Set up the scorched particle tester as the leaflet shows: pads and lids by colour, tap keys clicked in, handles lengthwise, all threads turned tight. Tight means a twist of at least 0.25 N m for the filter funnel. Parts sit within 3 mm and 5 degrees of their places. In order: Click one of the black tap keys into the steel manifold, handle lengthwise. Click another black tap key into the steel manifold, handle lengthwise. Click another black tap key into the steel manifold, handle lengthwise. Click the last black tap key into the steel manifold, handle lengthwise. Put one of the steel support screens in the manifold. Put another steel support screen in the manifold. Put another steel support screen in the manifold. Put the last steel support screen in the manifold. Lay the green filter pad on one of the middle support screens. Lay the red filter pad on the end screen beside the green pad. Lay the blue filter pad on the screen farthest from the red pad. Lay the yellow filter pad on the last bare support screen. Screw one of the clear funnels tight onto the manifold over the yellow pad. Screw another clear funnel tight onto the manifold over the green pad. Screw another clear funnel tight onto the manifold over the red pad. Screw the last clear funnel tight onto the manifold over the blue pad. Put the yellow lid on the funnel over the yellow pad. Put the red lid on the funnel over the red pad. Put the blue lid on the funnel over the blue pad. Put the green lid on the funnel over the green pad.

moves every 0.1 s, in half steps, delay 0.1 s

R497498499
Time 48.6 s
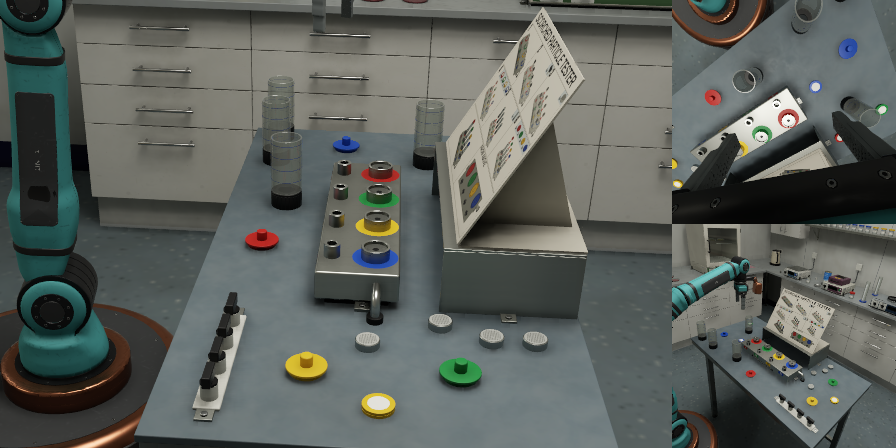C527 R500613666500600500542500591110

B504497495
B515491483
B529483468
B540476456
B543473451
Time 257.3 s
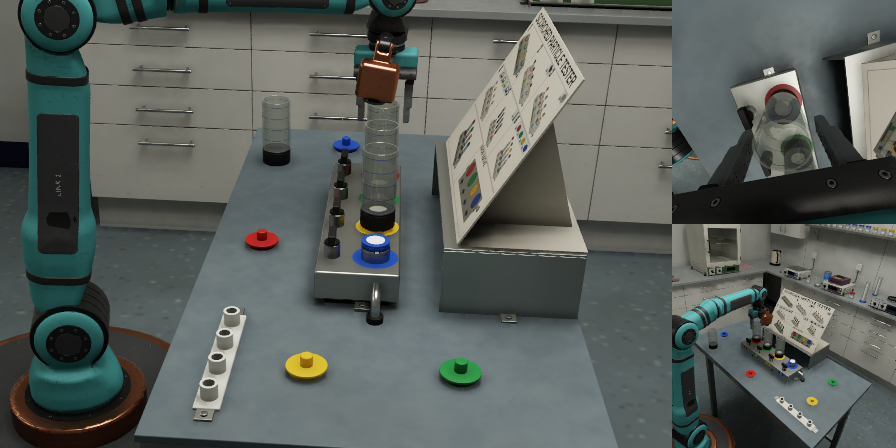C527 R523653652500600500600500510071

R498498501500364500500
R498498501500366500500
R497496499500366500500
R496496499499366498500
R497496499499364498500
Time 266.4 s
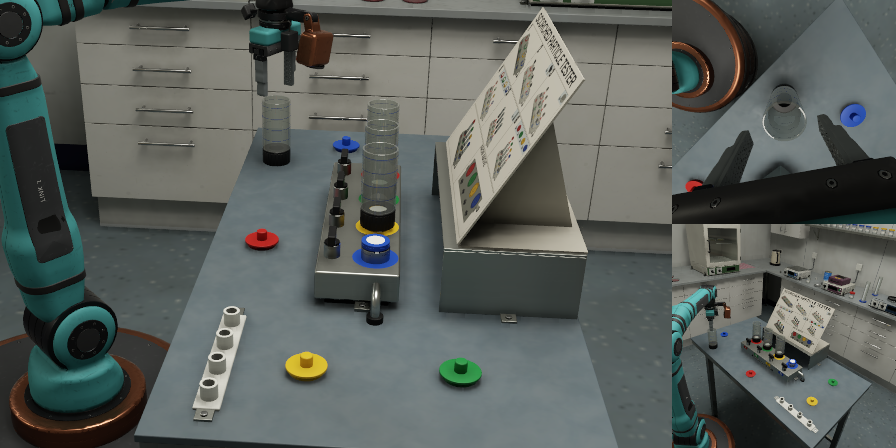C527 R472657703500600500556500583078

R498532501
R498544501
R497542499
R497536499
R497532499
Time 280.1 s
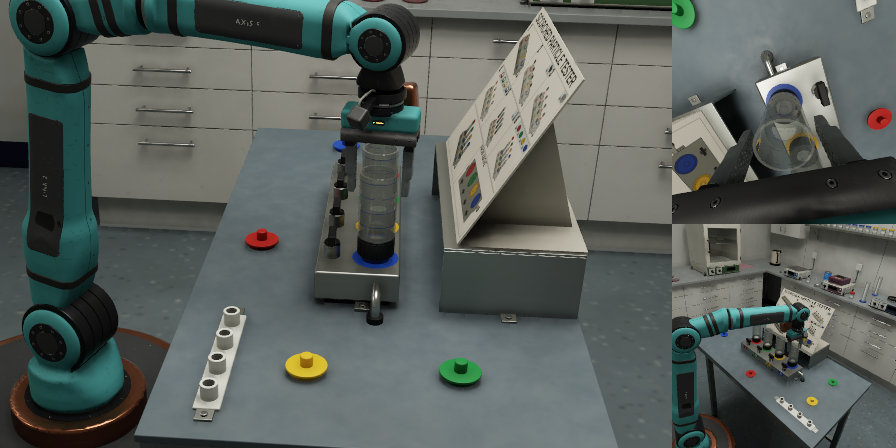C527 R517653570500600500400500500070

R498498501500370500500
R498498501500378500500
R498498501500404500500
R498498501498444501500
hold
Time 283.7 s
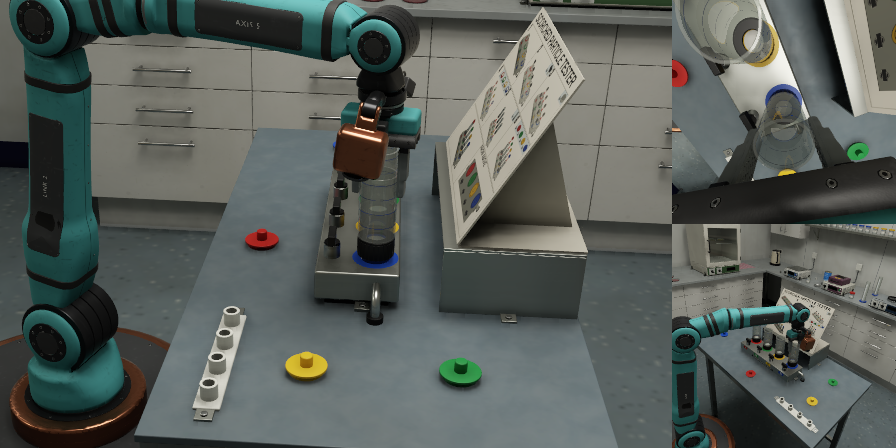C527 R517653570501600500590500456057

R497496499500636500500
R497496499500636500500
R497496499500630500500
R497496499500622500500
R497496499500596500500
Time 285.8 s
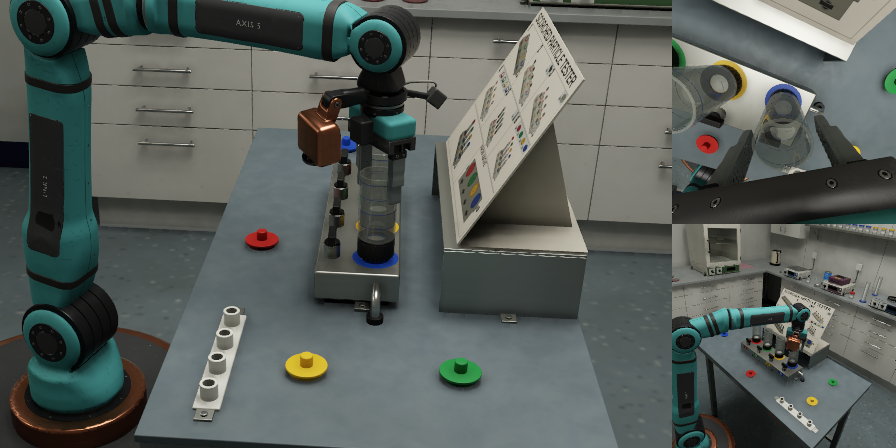C527 R517653570500600500567500426071

R496496501500364500500
R496496501500364500500
R498498501499364498500
R498498501499364498500
R498498501500366500500
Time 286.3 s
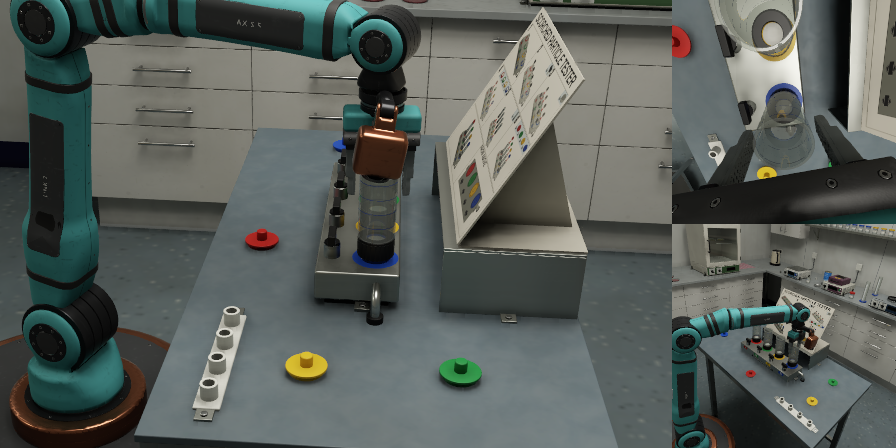C527 R517653570500600500598500522071

R498498501500366500500
R498498501500366500500
R496498501500364500500
R496496501500364500500
R498498501500364500500
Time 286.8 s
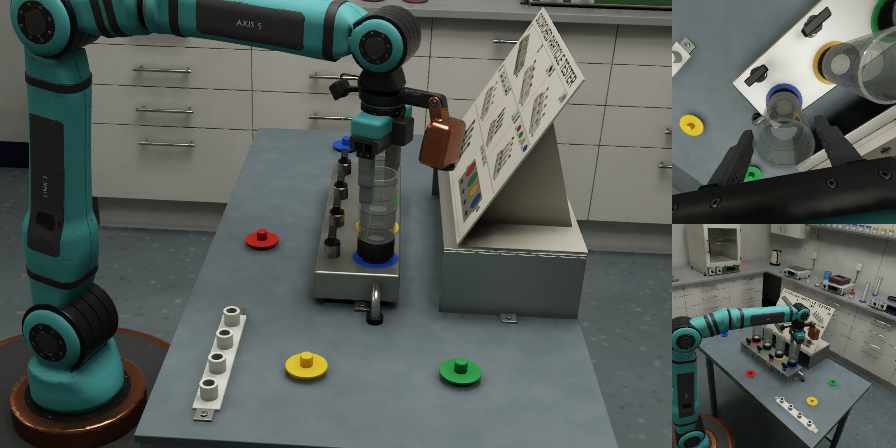C527 R517653570500600500531500595071

R497498499502364499500
R497498499502364499500
R497498499500366500500
R498496501500366500500
R498496501500364500500
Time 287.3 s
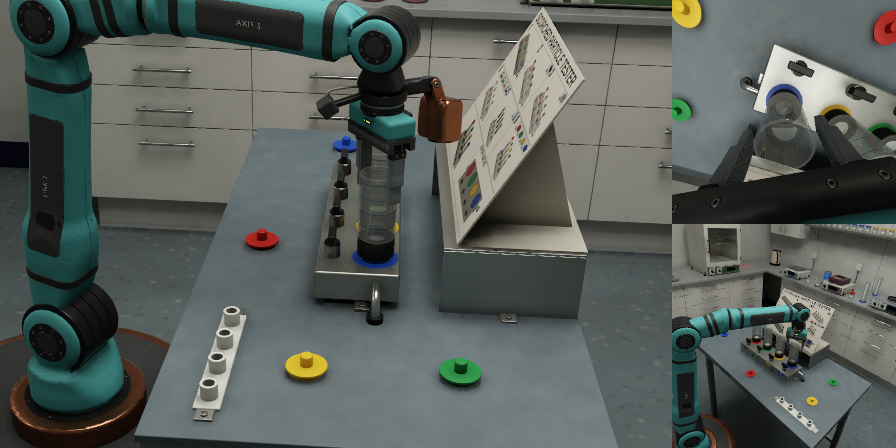C527 R517653570500600500433500574071

R498498501500364500500
R498498501500364500500
R498498501500366500500
R498498501500366500500
R497498499500372500500
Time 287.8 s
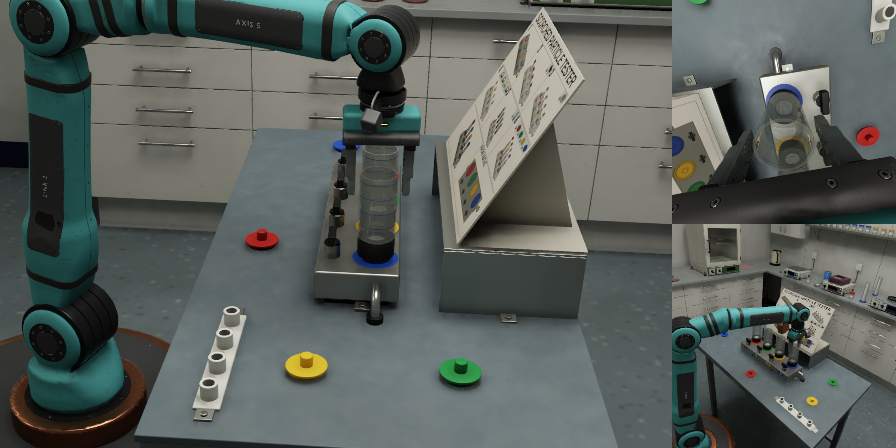C527 R517653570500600500402500479071

R497498499498386501500
R498496501498424501500
R498496501498462501500
hold
hold
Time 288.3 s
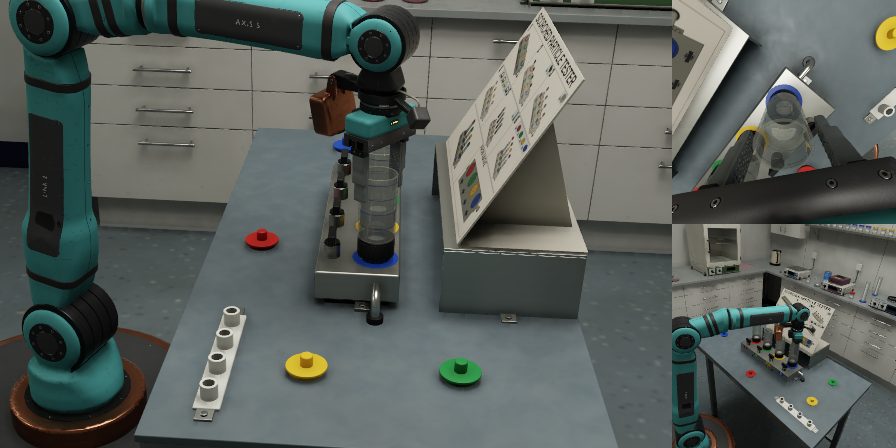C527 R517653570500600499434500425071

hold
R498498501500502500460
R498498501500500500460
R498498501500500500460
R498498501500500500490
R498498501500506500490
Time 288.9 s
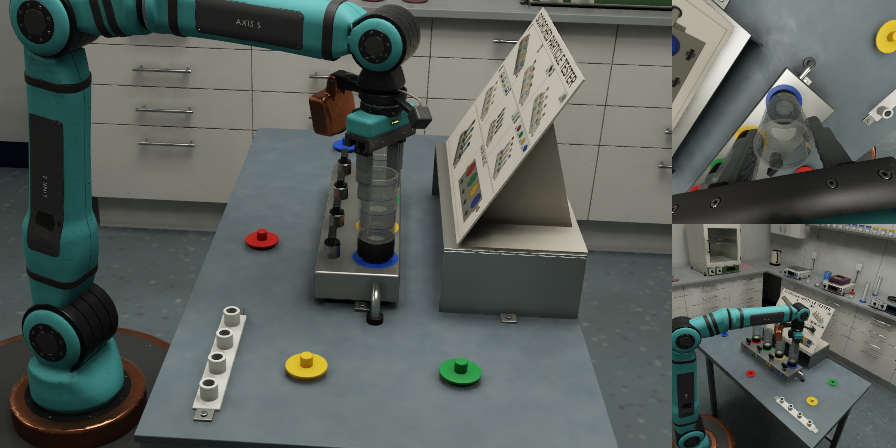C527 R517653570500600499434500425058

R498498501500540500490
R496498501502578499500
R496498501502610499500
R498498501502626499500
R498498501502632499500
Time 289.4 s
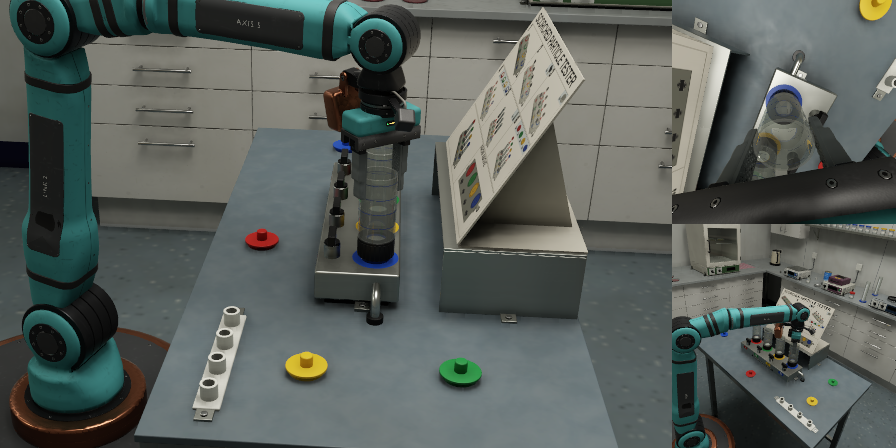C527 R517653570500600499407499464058

R498498501502636499500
R498498501501636497500
R498498501501636497500
R498498501501634497500
R498498501501636497500
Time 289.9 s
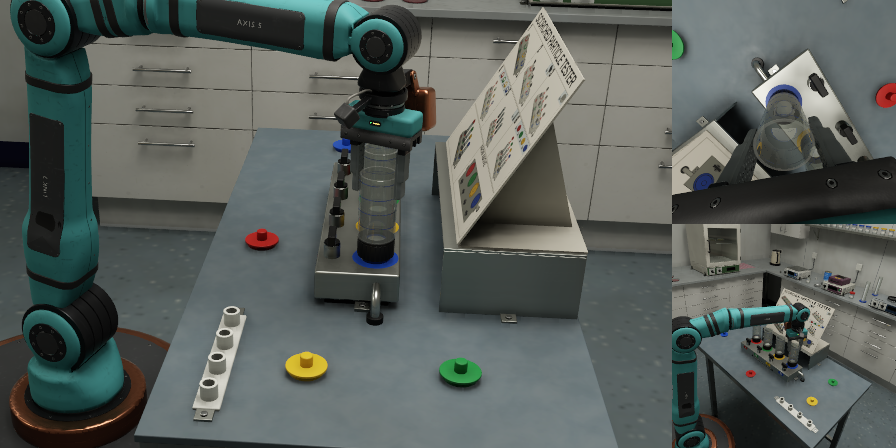C527 R517653570499600500422499562058

R498498501499636498500
R498498501499636498500
R500498500499634498500
R500498500499634498500
R500498500499636498500
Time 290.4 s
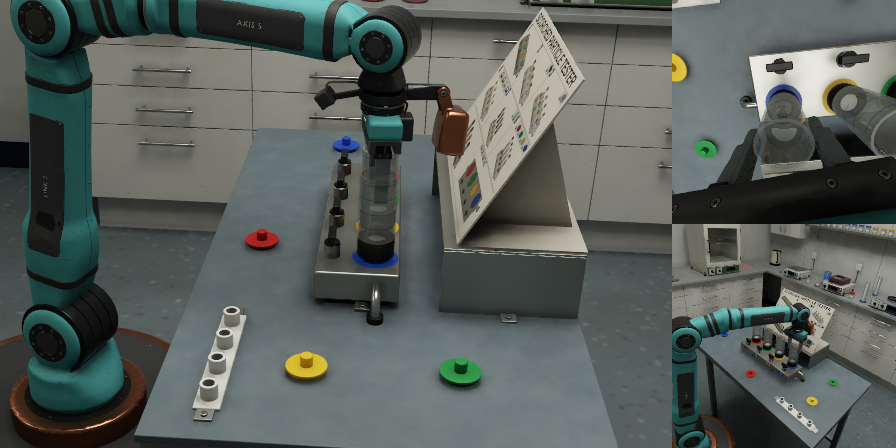C527 R517653570499600501514500599058

R499498498499636498500
R499498498499636498500
R499498498497636499500
R499498498497636499500
R497498499497636499500
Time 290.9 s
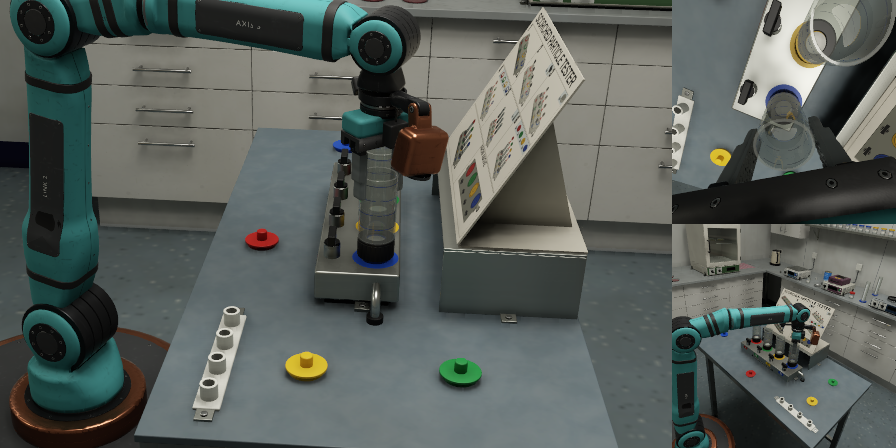C527 R517653570500600501593500537058

R497498499498634501500
R497498499498634501500
R497498499498636501500
R497498499498636501500
R497498499500636500500
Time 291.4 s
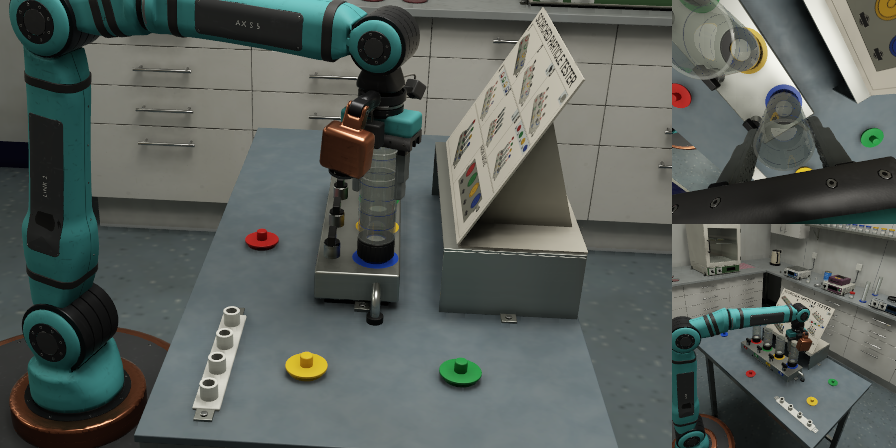C527 R517653570501600500579500438058

R497498499500634500500
R497498499500628500500
R497498499500614500500
R497498499500578500500
hold
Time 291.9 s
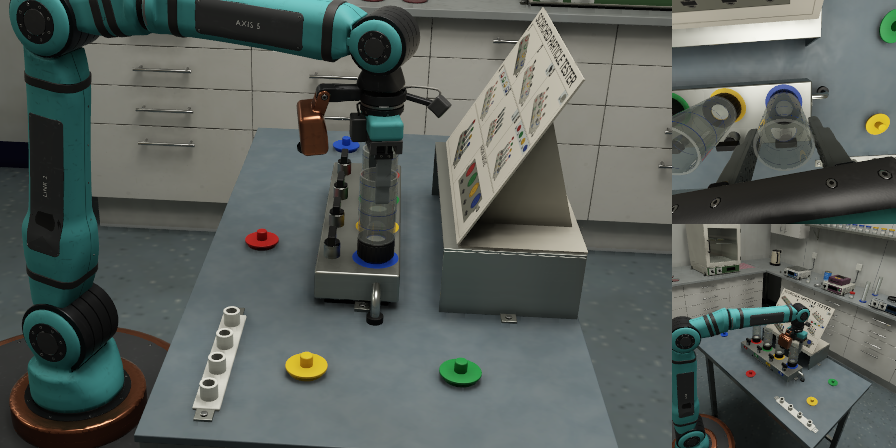C527 R517653570500600500494500400058

hold
hold
hold
R497498499500500500513
hold
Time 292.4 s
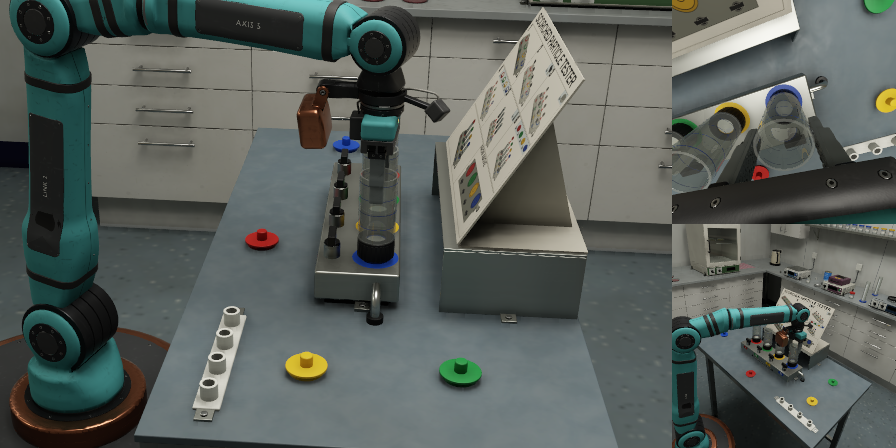C527 R517653570500600500484500401059

hold
hold
R496496501500476500500
R496496501500432500500
R498498501500394500500
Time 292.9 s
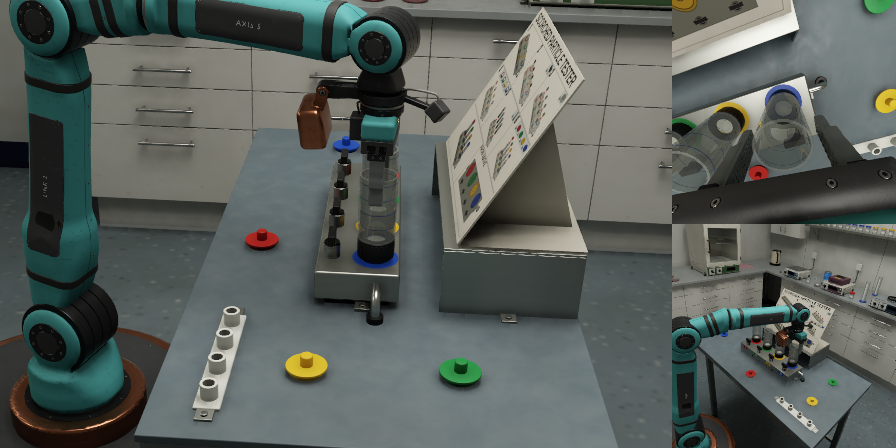C527 R517653570500600500492500400071

R498498501500372500500
R498498501500366500500
R498498501500364500500
R498498501498364501500
R498498501497366499500
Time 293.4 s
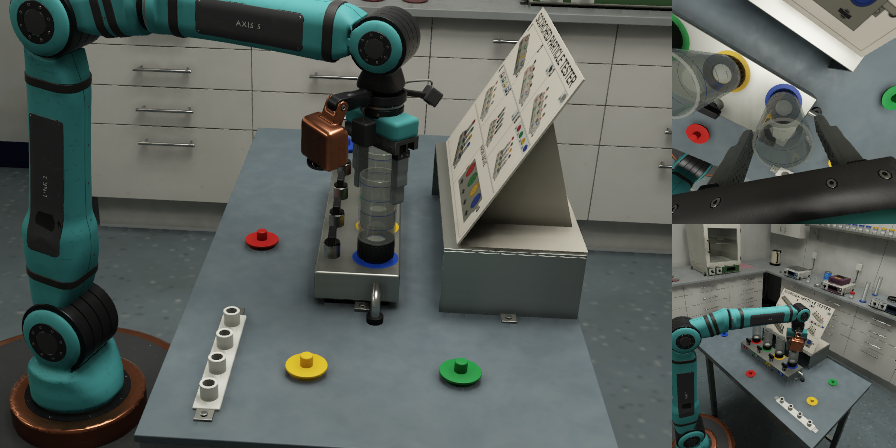C527 R517653570500600500578500438071

R496496501499366498500
R496496501500364500500
R498498501500364500500
R498498501500364500500
R498498501500366500500
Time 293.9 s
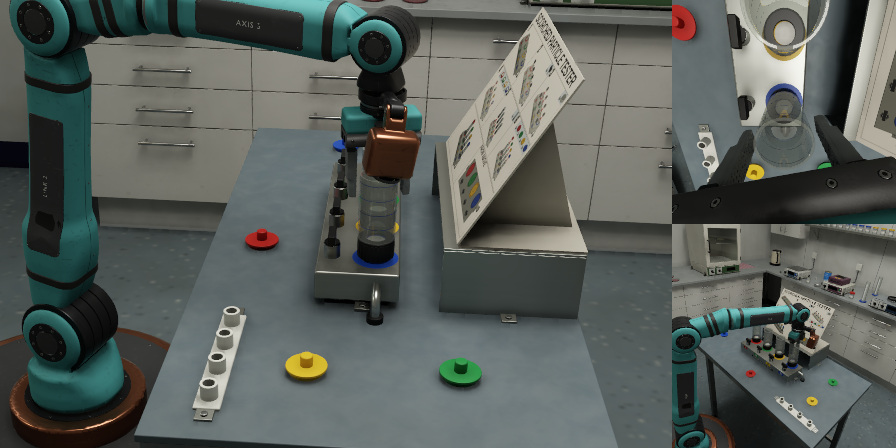C527 R517653570500600500593500536071

R498498501499366498500
R498498501499364498500
R496498499500364500500
R496496499500364500500
R498498501500366500500
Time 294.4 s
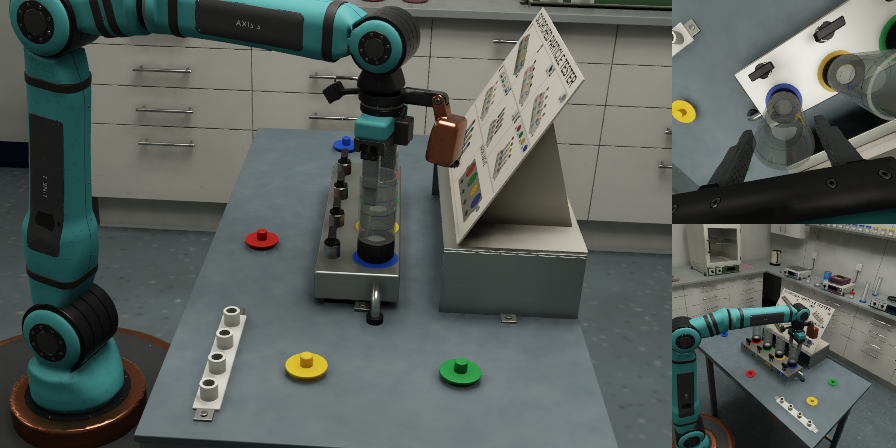C527 R517653570500600500516500599071

R498498501500364500500
R498498501500364500500
R497496499500364500500
R497496499500366500500
R498498501501366502500
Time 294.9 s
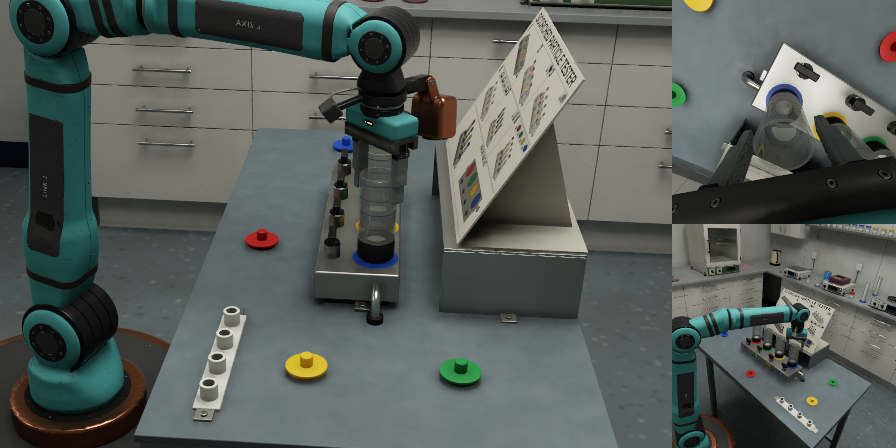C527 R517653570500600500422500563071

R498498501501364502500
R498498501501364502500
R498498501500364500500
R498498501500366500500
R498498501500368500500
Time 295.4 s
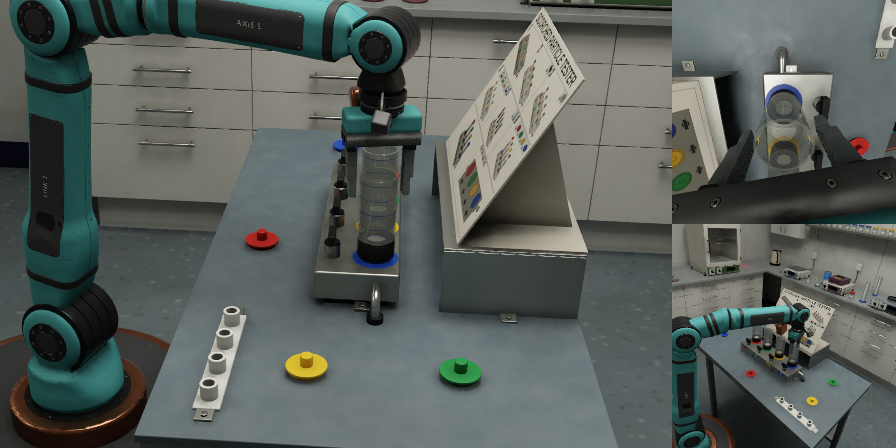C527 R517653570500600500407500464071

R498496501500394500500
R498498501500436500500
hold
R497498499
hold
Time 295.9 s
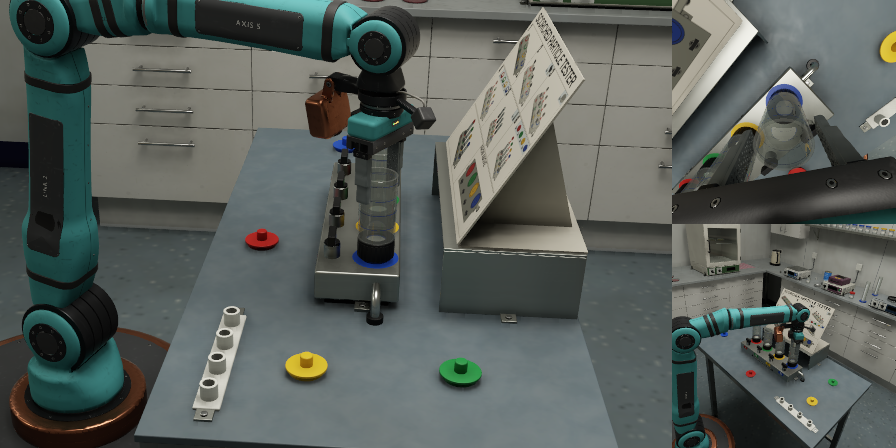C527 R517653570500600500442500418071

hold
R498498501500500500460
R498498501500500500460
R498498501500500500460
R498498501500500500490
R498498501500514500490
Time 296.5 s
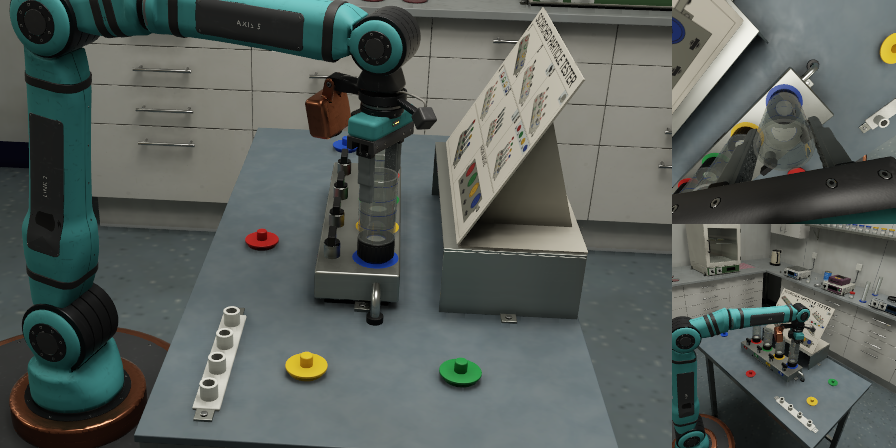C527 R517653570500600500442500418057

R498498501500540500490
R496498499500572500500
R496498499500604500500
R498498501500624500500
R498498501500632500500
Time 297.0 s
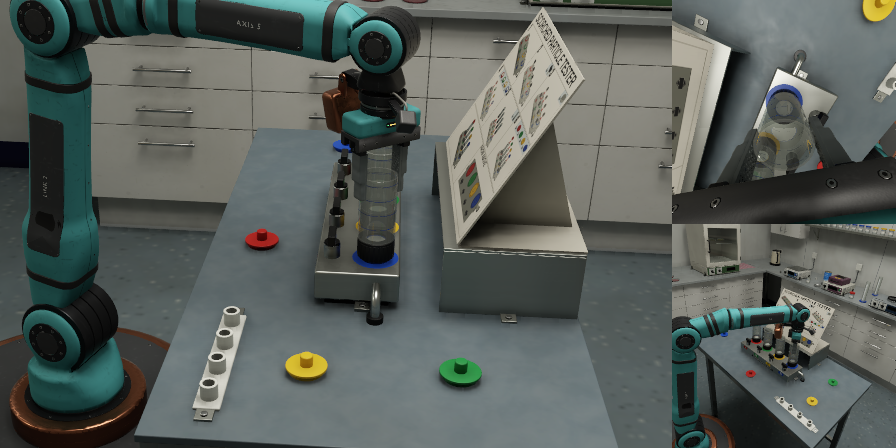C527 R517653570500600500407500463057

R498498501500634500500
R498498501500636500500
R498498501500636500500
R498498501500636500500
R498498501500636500500
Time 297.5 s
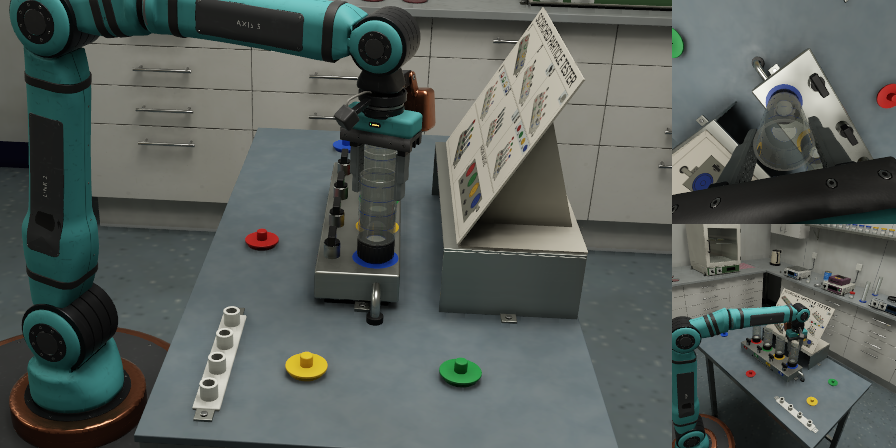C527 R517653570500600500421500562057

R498498501500636500500
R498498501500636500500
R498498501500634500500
R498498501499634498500
R500498500499636498500
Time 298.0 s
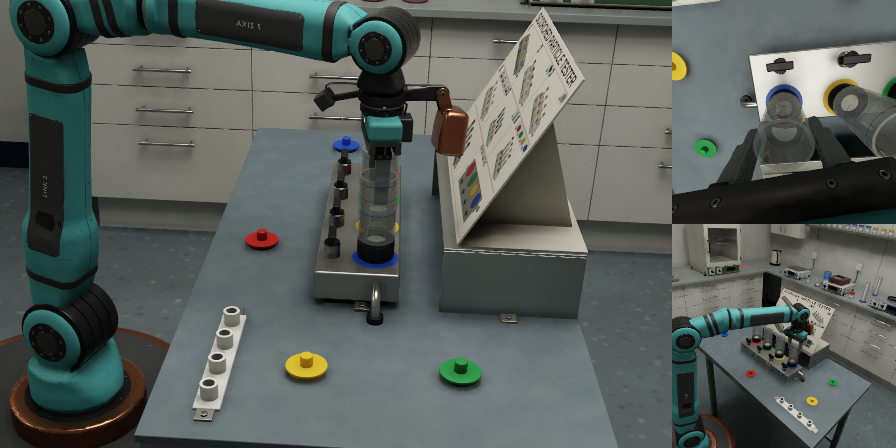C527 R517654570500600500514500599057

R500498500499636498500
R500498500499636498500
R499498498499636498500
R499498498499636498500
R499498498499622498500
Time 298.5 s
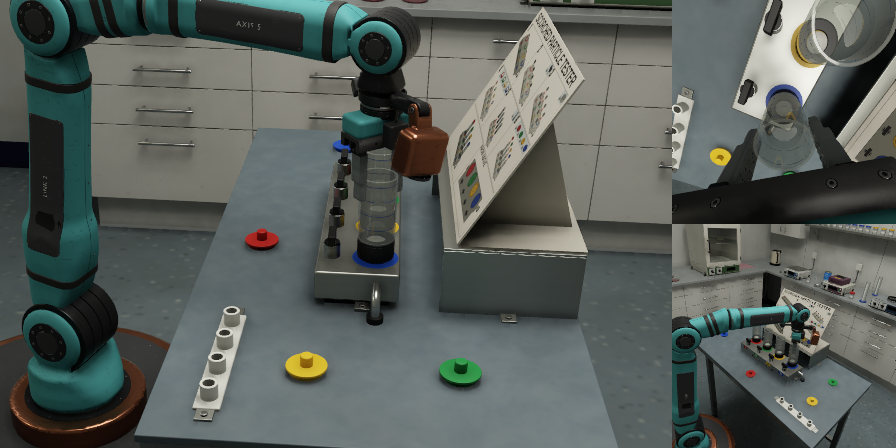C527 R517654570500600500593500537057

R499498498499598498500
R497498499499578498500
R497498499499568498500
R497498499499566498500
R497498499499568498500
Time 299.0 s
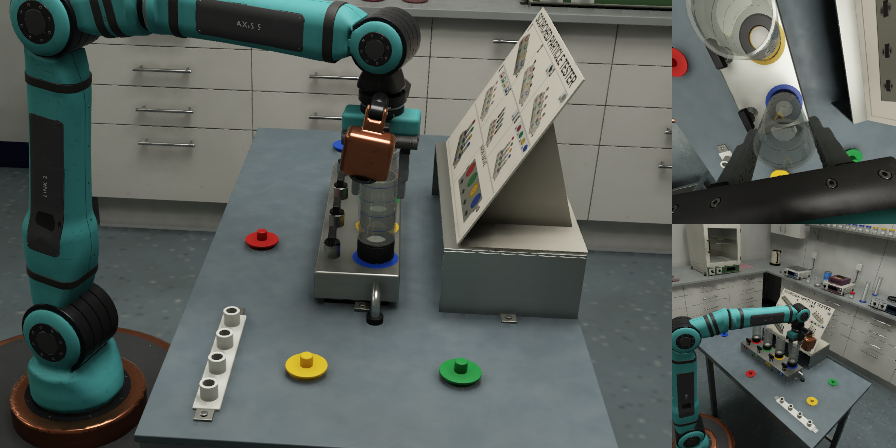C527 R517654570500600500597500476058

R497498499500558500500
R498498501499536498500
hold
hold
hold
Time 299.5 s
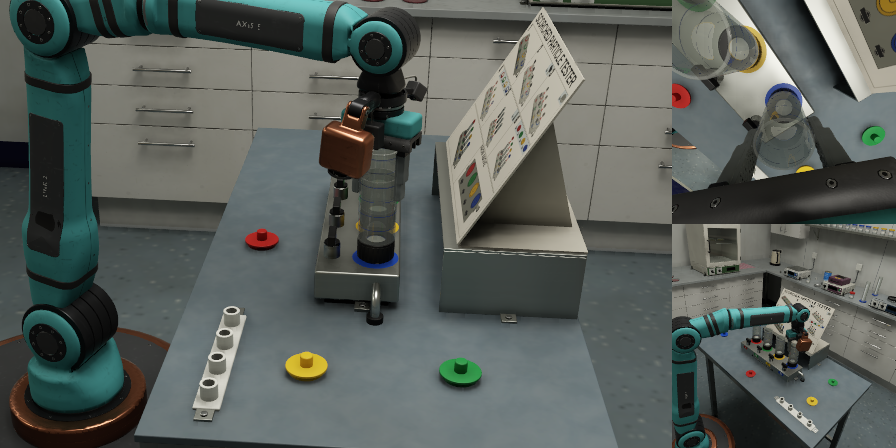C527 R517654570500600499589500455057

R498498501501508497515
hold
hold
R498496501500504500500
R498494501
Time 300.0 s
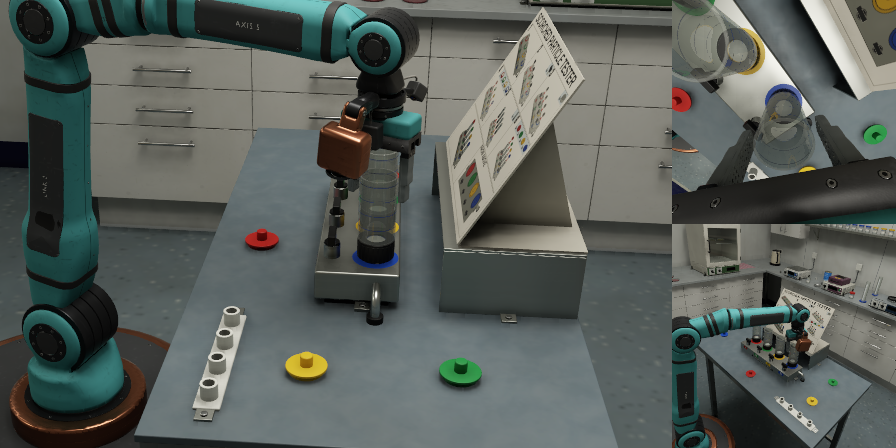C527 R517654570500600500588500452072

R498478501
R497460499
R497444497
R495440491500498500500
R483456472500490500500
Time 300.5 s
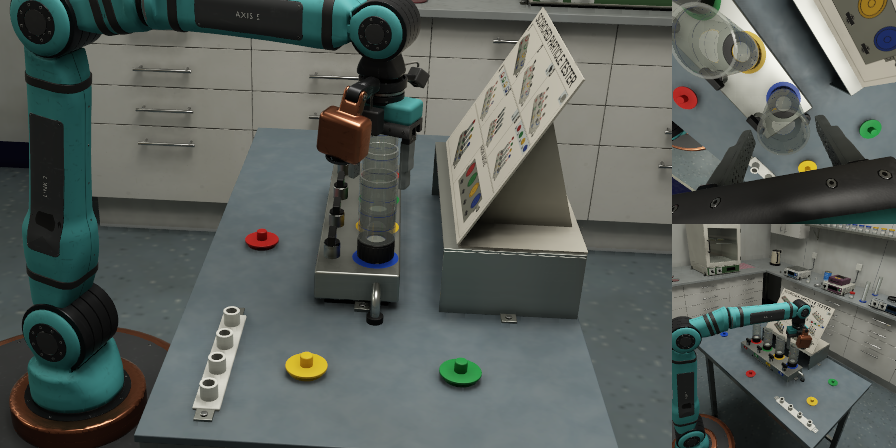C527 R517646570500600500588500452072

R473478448500482500500
R461508421500470500500
R455528406500460500500
R450542399500454500500
R450548397500452500500
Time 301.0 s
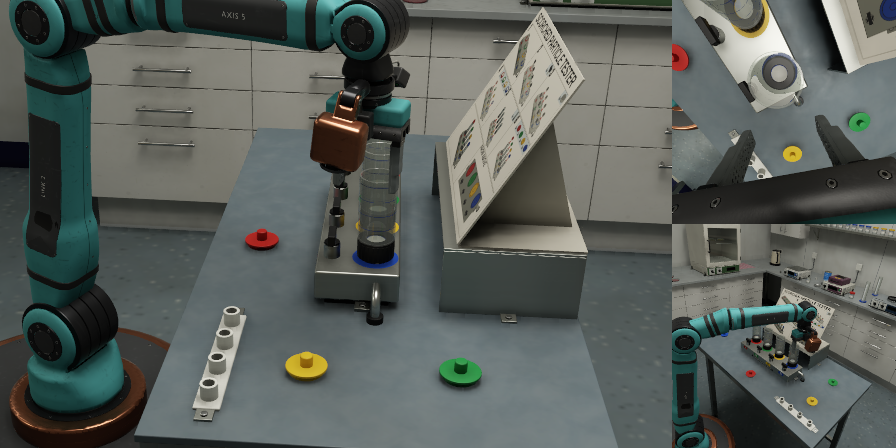C527 R510647553500600501596500474072

R450552399497454499500
R450558399497454499500
R452562403498452501500
R453566404498452501500
R456572408498452501500
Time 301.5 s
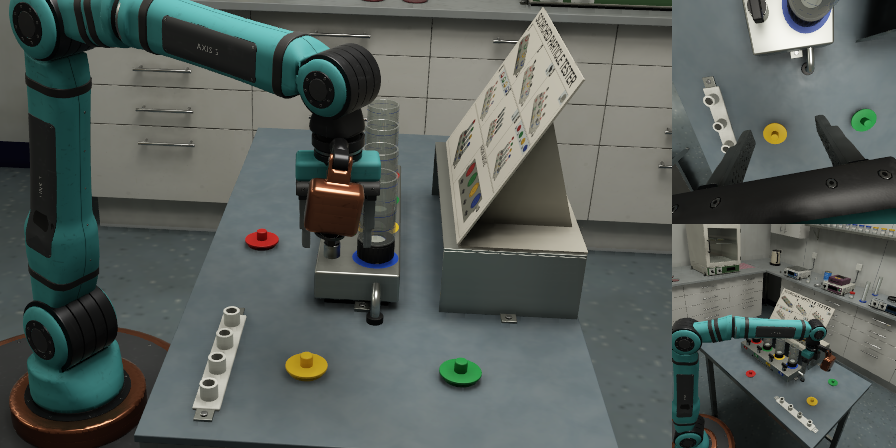C527 R500660531500600501600500510072

R458576413497454499500
R463584426498454501500
R469590439498458501500
R479582461498470501500
R489564481
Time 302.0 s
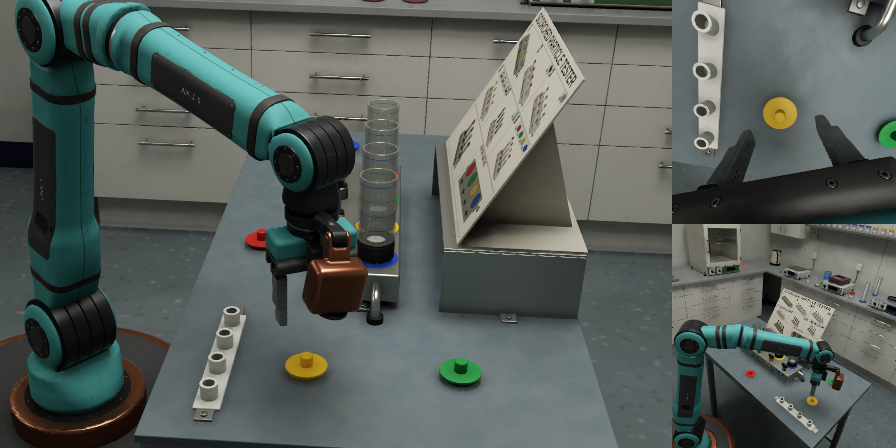C527 R492679515500600501591500541072

R494536494497494499500
hold
R498502501500500500500
hold
R501498502
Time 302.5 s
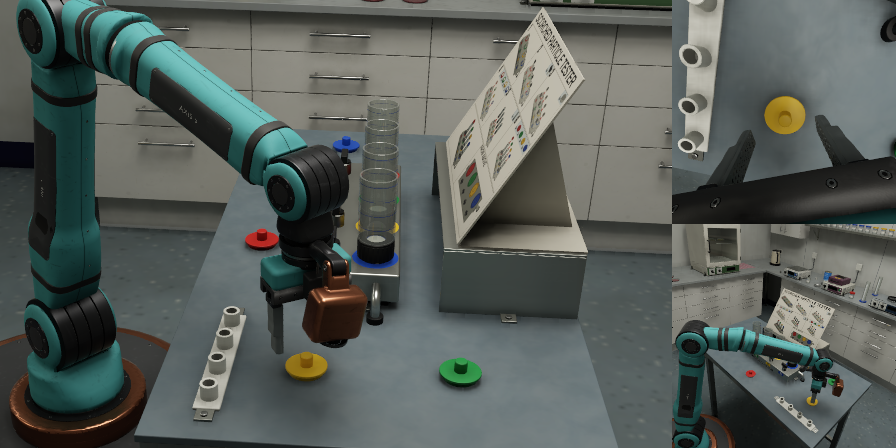C527 R492684514500600500590500544072

R501500502500500500468
R501512504
R499526504
R500532506
R499530504
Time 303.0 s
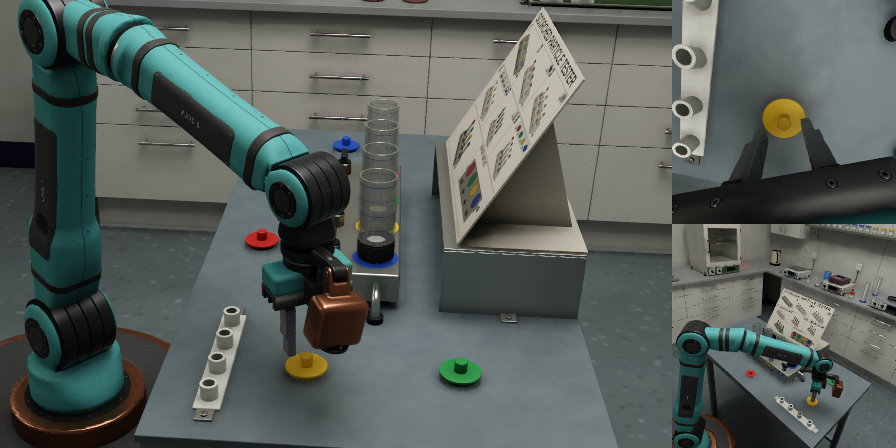C527 R492688515500600500590500544040

R499524504
R501518502
R500510500
hold
hold
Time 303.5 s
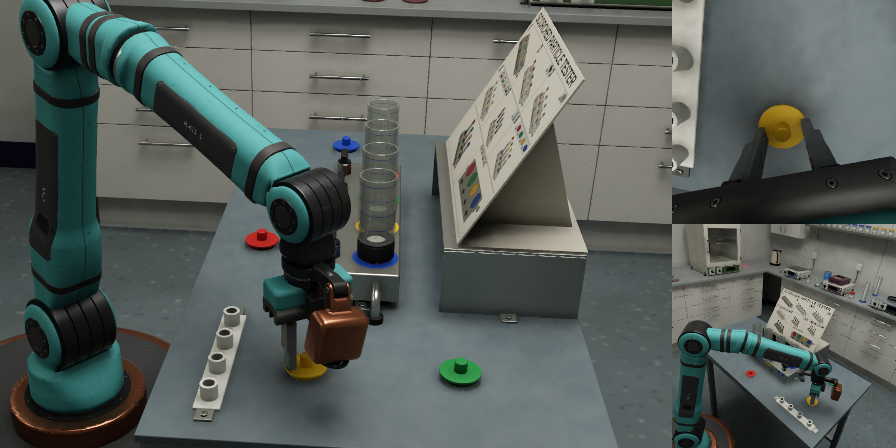C527 R492692515500600500590500544040

hold
R499498503
hold
R499498504
hold
R499498504
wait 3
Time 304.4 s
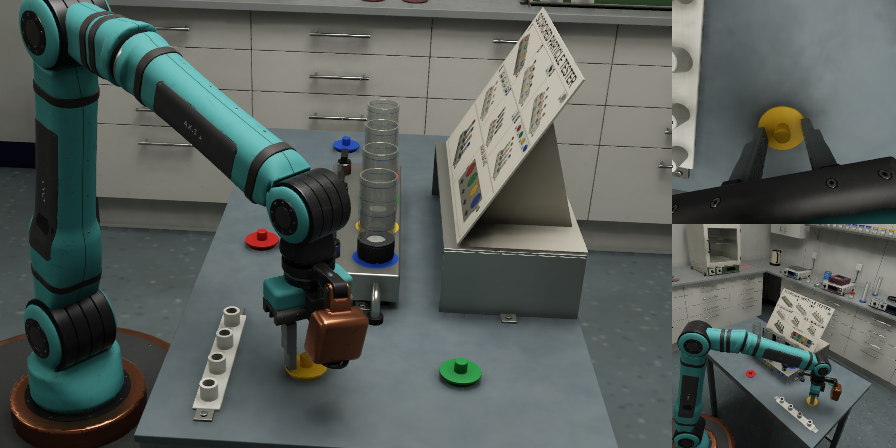C527 R492692515500600500590500544040

R498498501500500500460
hold
hold
R499496503
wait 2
R499488504
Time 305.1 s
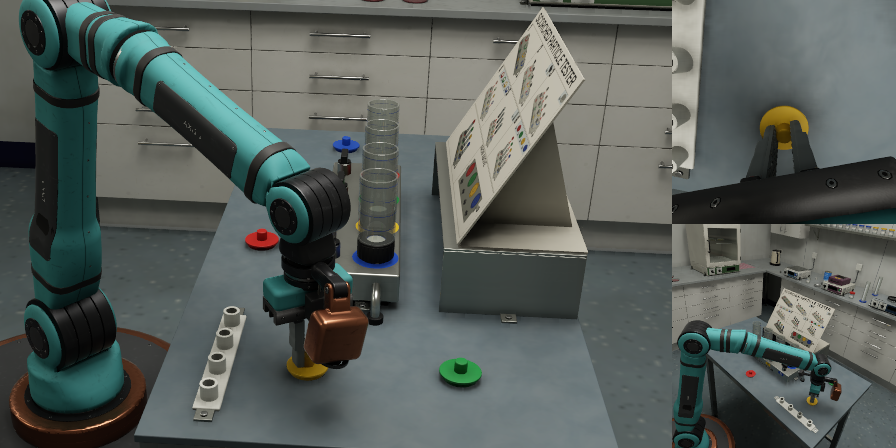C527 R492692515500600500590500544016

R500474506
R502452523
R503432550500498500500
R506420576500496500500
R510416597500494500500
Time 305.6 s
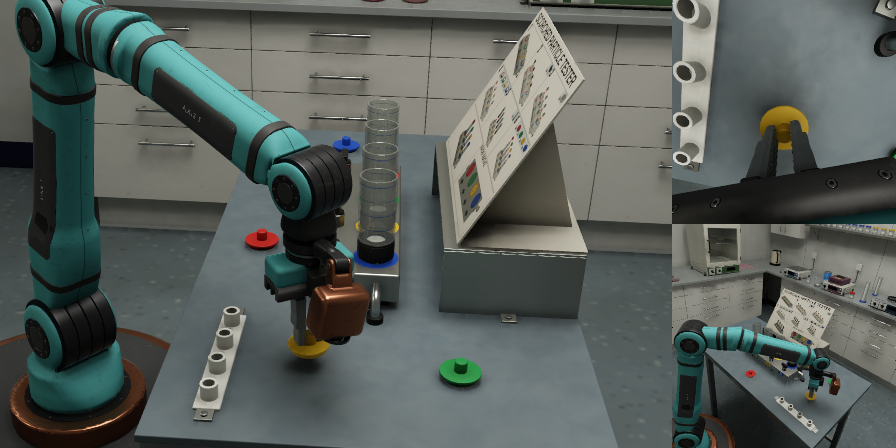C527 R493682522500600500590500544016

R510420605500494500500
R510422609500492500500
R509426612
R509428614502494499500
R510430616502494499500
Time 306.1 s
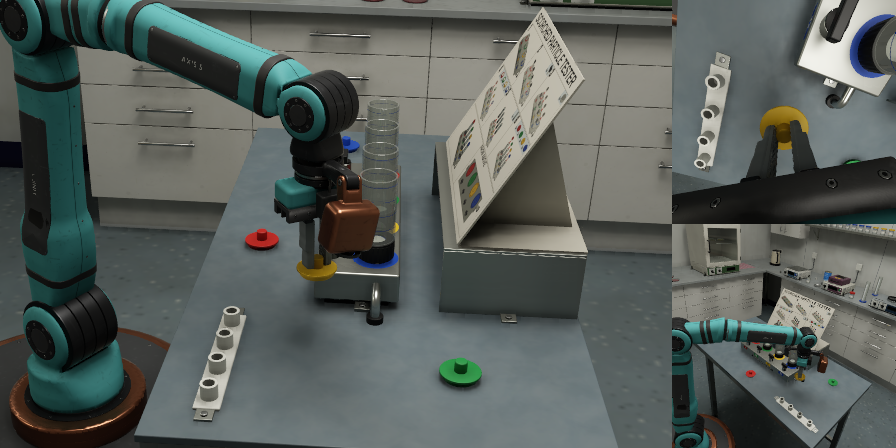C527 R495665546500600499587500549016

R512430615502494499500
R512430615502494499500
R514430616502494499500
R518430615502494499500
R522430613502494499500
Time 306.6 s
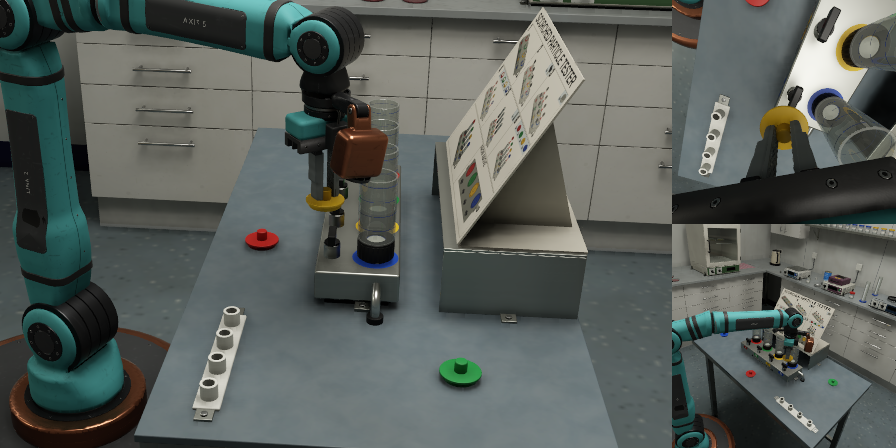C527 R498650571500600499585500553016

R528430611502494499500
R535432609503492501500
R548436597
R565444579502494499500
R574462556502496499500
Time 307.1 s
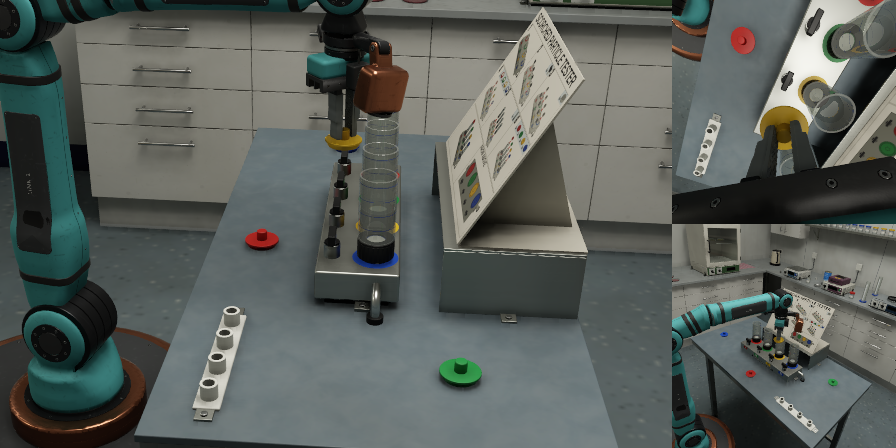C527 R507636593500600500582500557016

R579488535502496499500
R563512520
R540532511
R517532505
hold
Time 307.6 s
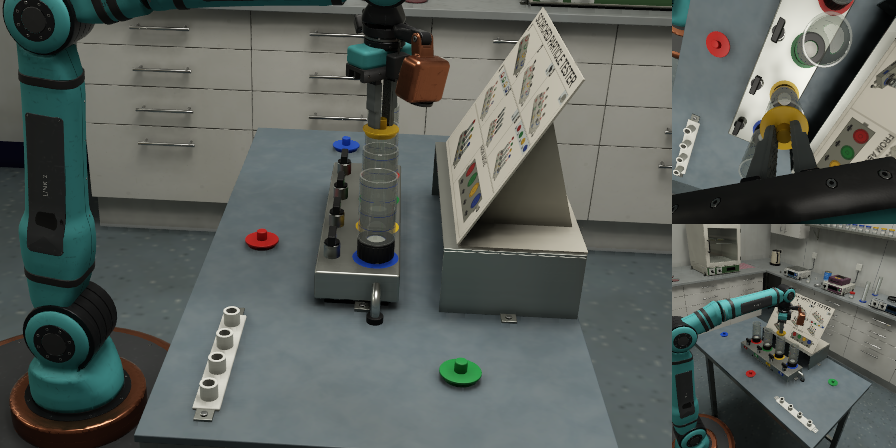C527 R519638598500600500581500558016

hold
hold
R497498499500498500500
hold
hold
hold
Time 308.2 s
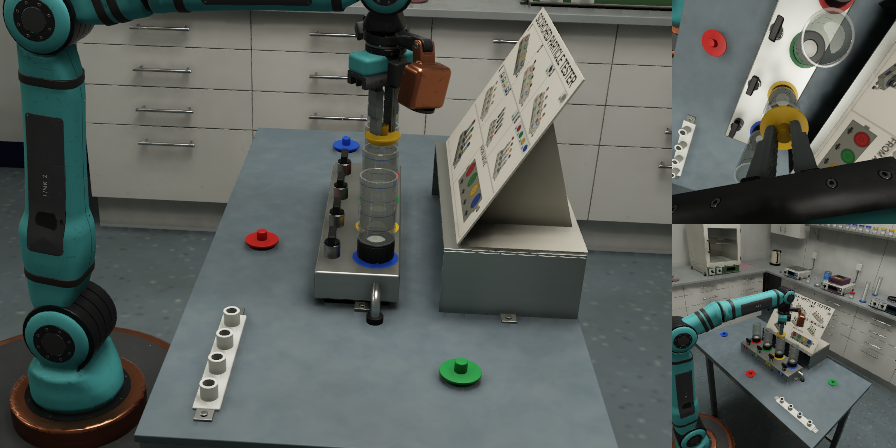C527 R520639598500600500581500559016

hold
hold
R496496499
R495496498
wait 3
R497504499
R497512499
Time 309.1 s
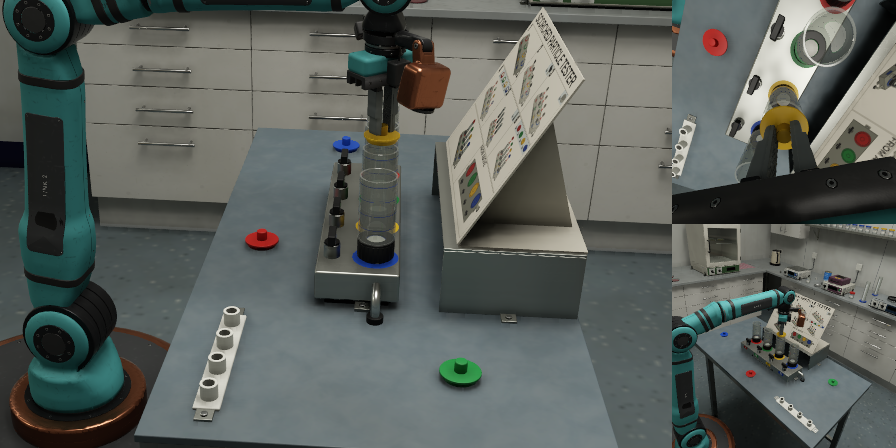C527 R519639598500600500581500559016

R497516499
R496516499
R496518499
R497518499
R497514499
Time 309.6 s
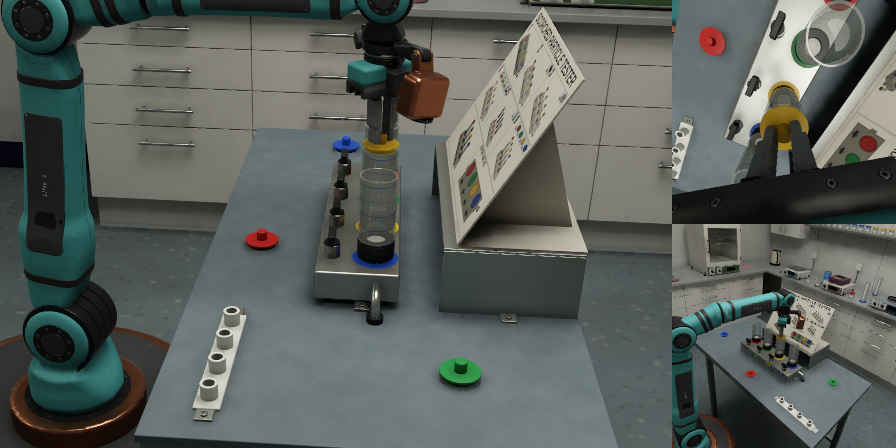C527 R519644598500600500581500559016

hold
hold
R498500501500500500524
hold
hold
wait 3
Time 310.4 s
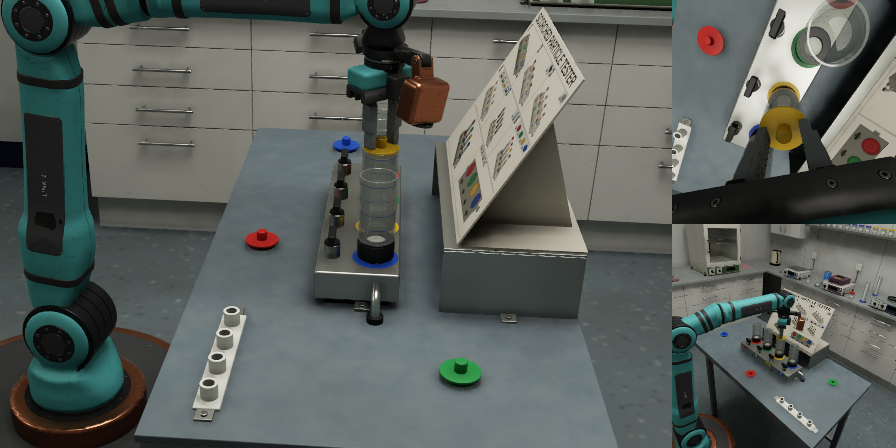C527 R519645598500600500581500559040

R496494499
R496480499
R496464499
R488450502
R474452505
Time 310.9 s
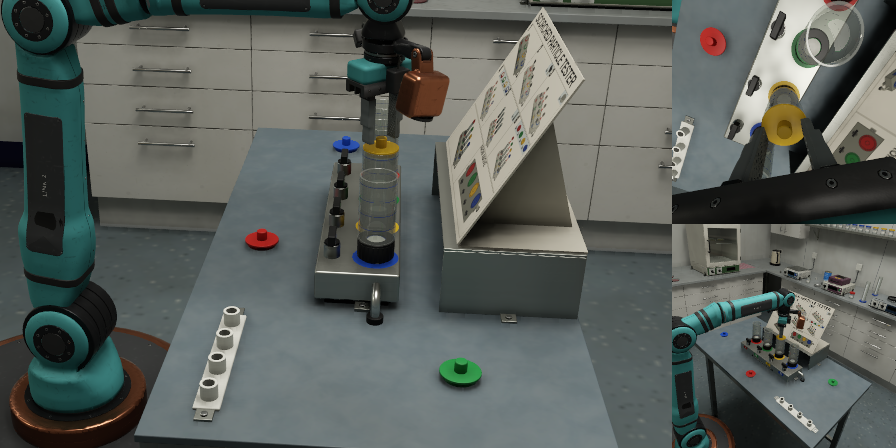C527 R519640598500600500581500559040

R449474512500498500500
R427508516
R411542519500496500500
R403564520500496500500
R404578522500494500500
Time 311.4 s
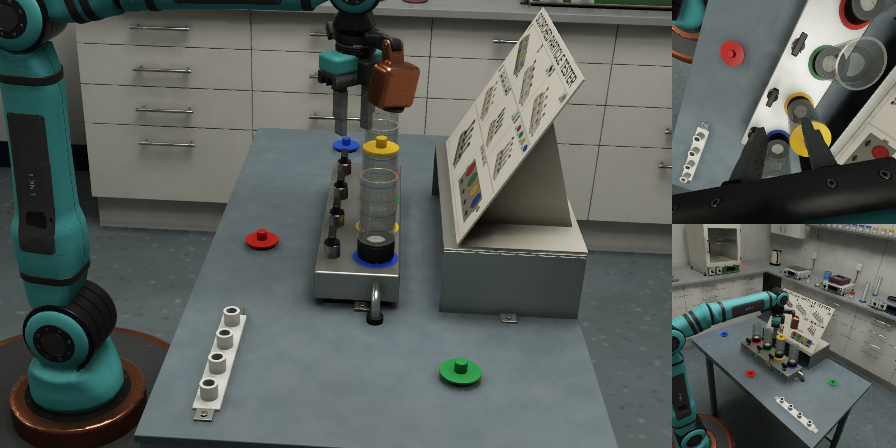C527 R504643601500600500580500560040

R406586521
R408588521500496500500
R408590521500496500500
R409592520500494500500
R416594520
